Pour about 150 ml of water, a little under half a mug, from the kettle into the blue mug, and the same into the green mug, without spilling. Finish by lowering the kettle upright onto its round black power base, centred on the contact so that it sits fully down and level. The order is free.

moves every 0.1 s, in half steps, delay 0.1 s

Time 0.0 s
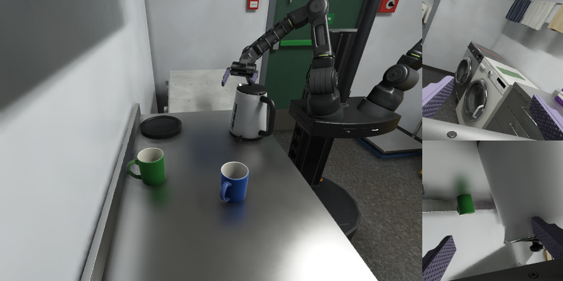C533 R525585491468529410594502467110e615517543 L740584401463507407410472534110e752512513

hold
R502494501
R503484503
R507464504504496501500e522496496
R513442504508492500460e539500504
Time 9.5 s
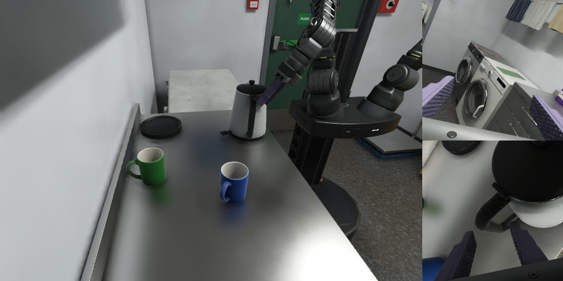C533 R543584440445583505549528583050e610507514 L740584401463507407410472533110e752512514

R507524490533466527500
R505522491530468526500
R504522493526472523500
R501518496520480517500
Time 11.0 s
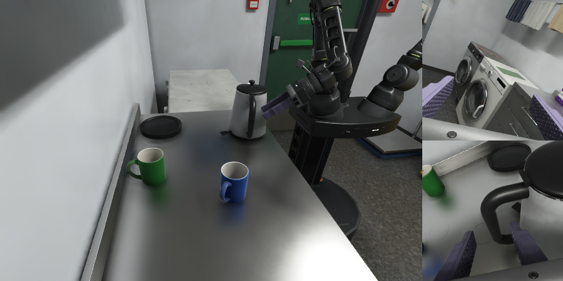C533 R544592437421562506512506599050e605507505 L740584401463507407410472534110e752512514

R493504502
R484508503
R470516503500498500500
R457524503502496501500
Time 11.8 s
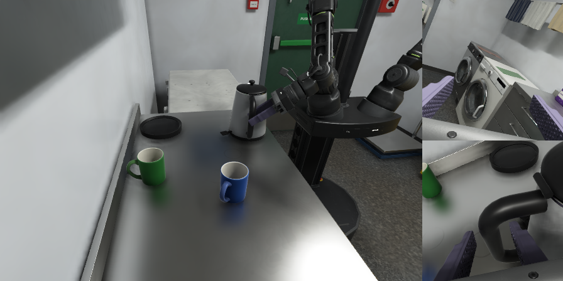C533 R532599438421562505509504599050e602508502 L740584401463507407410472534110e752512514

R491504501
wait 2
R501498503500500500460
R499498502500500500460
R500498500500500500460
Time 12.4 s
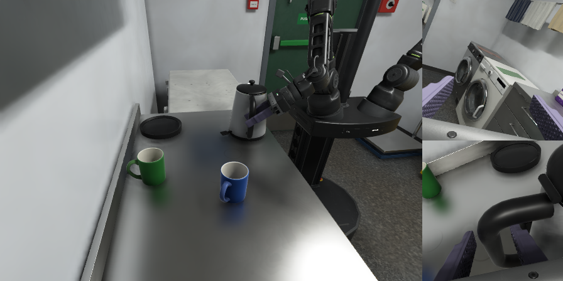C533 R530600438421562504508504600050e601508501 L740584401463507407410472534110e752512514

hold
hold
R499500502500500500460
R499500502500500500466
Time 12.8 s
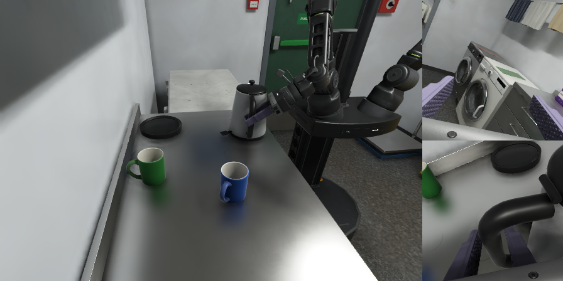C533 R530600438421562504508504600029e601508501 L740584401463507407410472534110e752512514

hold
hold
hold
hold
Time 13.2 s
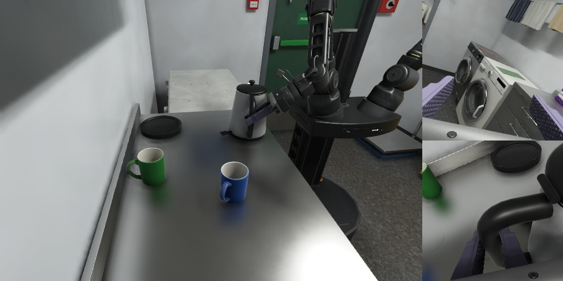C533 R530600438421562503509506599023e601508501 L740584401463507407410472534110e752512513

R502496501504500499500
R500490500506500500500
R500480500509500499500
R501470498511500499500
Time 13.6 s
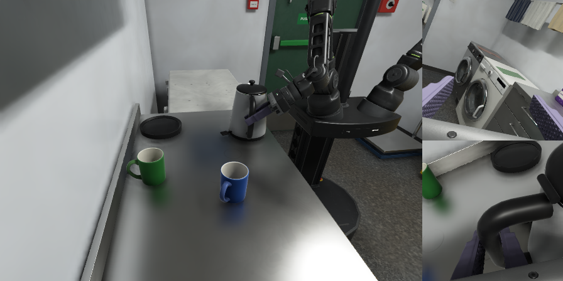C533 R530600438422562503509506599023e601508501 L740584401463507407410472534110e752512514

R502460501
R504452499
R504456499
R504470499
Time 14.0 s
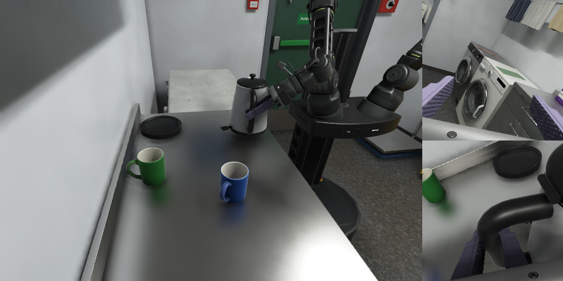C533 R530592437422562504509505599023e603507504 L740584401463507407410472534110e752512514

R502482501
hold
hold
R503494505515500500500
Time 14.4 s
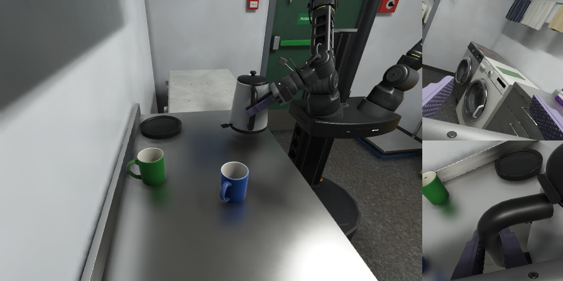C533 R530590436422562504509505599023e604507505 L740584401463507407410472534110e752512514

R503492505516500501500
hold
hold
R503494505511500499500
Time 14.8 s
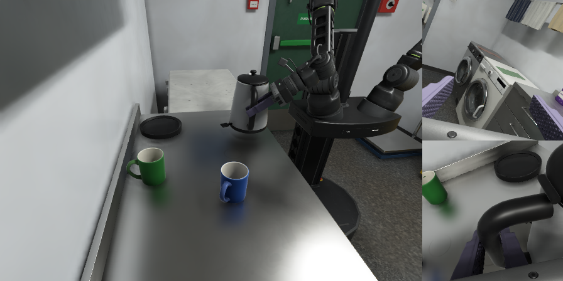C533 R530590436421561505509502600023e603507504 L740584401463507407410472534110e752512514

R503494505513500500500
R504492499513498500500
R506490487
R508488469511496499500
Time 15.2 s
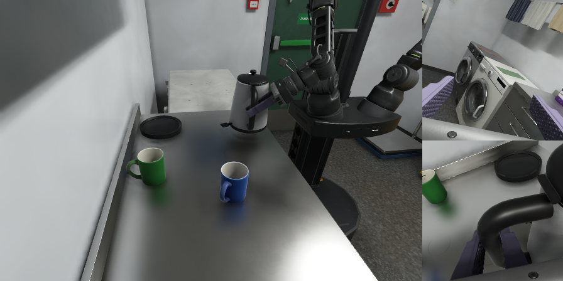C533 R530590435422562506508501600023e603507503 L740584401463507407410472534110e752512514

R513484445508492500500
R522476425504490501500
R530470413500490500500
R537462409498490499500
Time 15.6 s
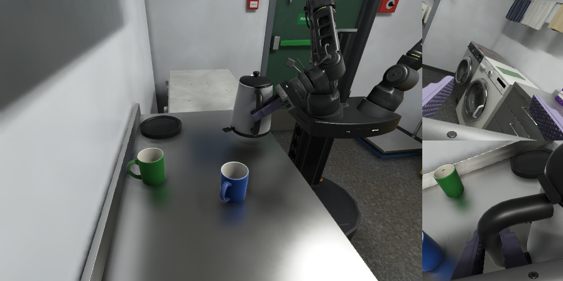C533 R533587421421562500503503600023e599509497 L740584401463507407410472534110e752512514

R540456408494488500500
R540452412491486501500
R542450415489486501500
R542448415488488498500
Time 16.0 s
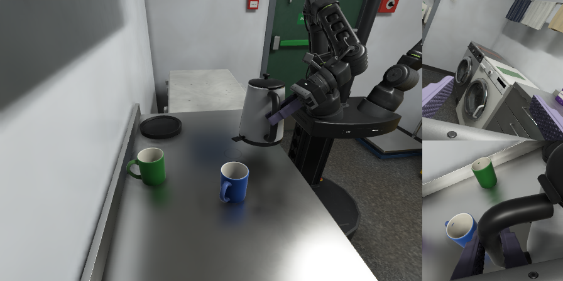C533 R541579400422562486494514599023e595511490 L740584401463507407410472534110e752512514

R540446412485488500500
R538444411484488499500
R538444411480488498500
R536444413478486497500
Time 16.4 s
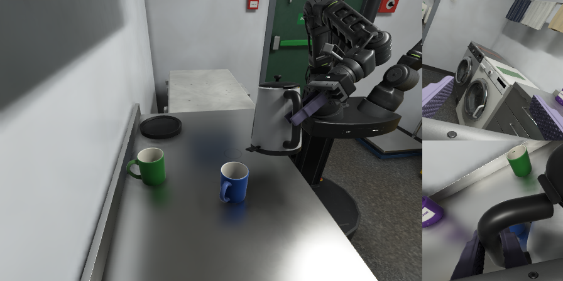C533 R549569379426560469487532594023e593513484 L740584401463507407410472533110e752512514

R529444415476486497500
R521446419477488495500
R515452421475488494500
R504460426475488494500
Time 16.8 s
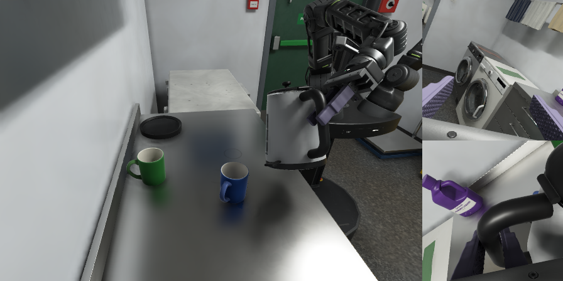C533 R554559359433554449481553582023e592515479 L740584401463507407410472534110e752512514

R490466432475490494500
R474476437475490492500
R460486439473490492500e477520486
R443498447474492490500e470526482
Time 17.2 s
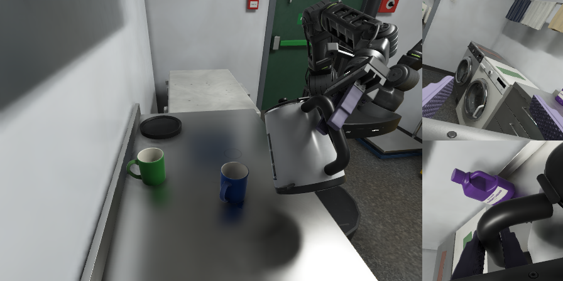C533 R551555343442544432479573565023e590518474 L740584401463507407410472534110e752512514

R429510452476494490500e467532477
R423516463482496492500
R430520476487496494500
R447514489493498496500
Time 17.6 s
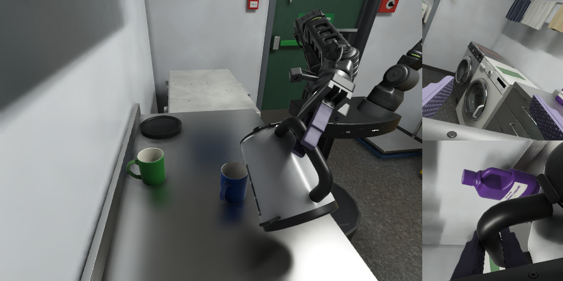C533 R535559331448533421482586548023e583525469 L739584401463507407410472534110e752512514

R467506498497500497500
R485496502
R499492504
hold
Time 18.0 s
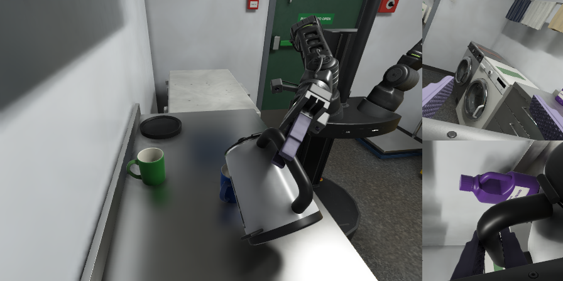C533 R527563329450532420483587546023e580529466 L739584401463507407410472534110e752512514

R505490506497500501500
hold
R503492505498500499500
hold
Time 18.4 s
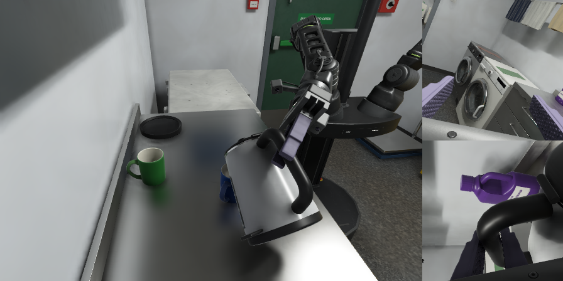C533 R528563329449532420483588545023e580529467 L739584401463507407410472534110e752512514

hold
R505492506497500501500
R505490506
hold
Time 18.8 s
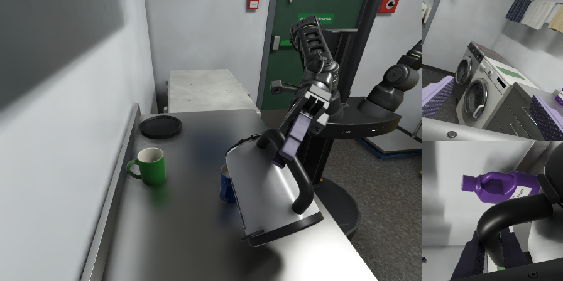C533 R528562329450529419483589543023e579529467 L739584401463507407410472534110e752512514

R502492507499500502500
hold
R505494506500500500500
hold
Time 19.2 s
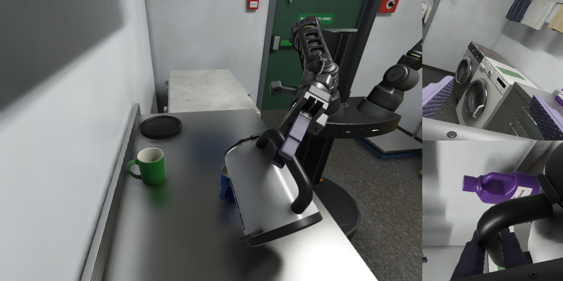C533 R527563329449530419483588543023e579529467 L739584401463507407410472534110e752512514

hold
R503494505
R503492505497500501500
R505490506
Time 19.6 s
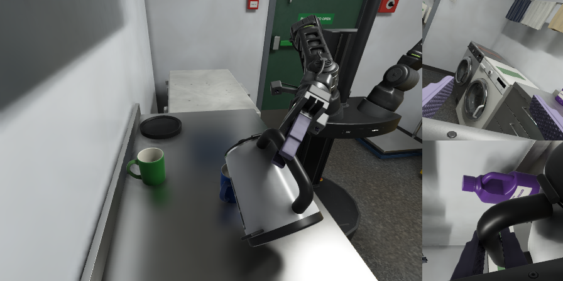C533 R528562329449529419483589542023e579529467 L739584401463507407410472534110e752512514

hold
R505488506
hold
hold
